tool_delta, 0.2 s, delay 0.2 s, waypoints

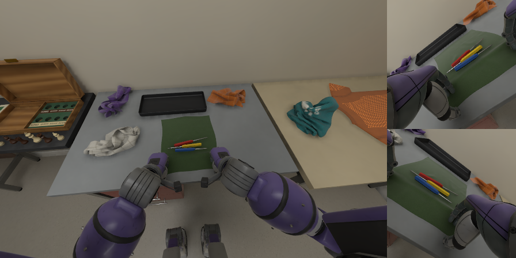R 87 519 182, 1 100 -3, -8 3 100, 33, tips 15 23 124, 21 71 125, 4 71 125, -13 72 122. L -113 518 161, 0 100 -3, 8 -3 -100, 34, tips 15 -22 125, 21 -71 125, 4 -71 125, -13 -72 122. Base. Head -5 55. Camera 1341, 0 82 58, 100 0 0

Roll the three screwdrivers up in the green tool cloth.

R500522503501500500501t500500500i500500500m500500500r500500499 L499484504501500500501t499500500i500501500m500499500r500500500 B500500500
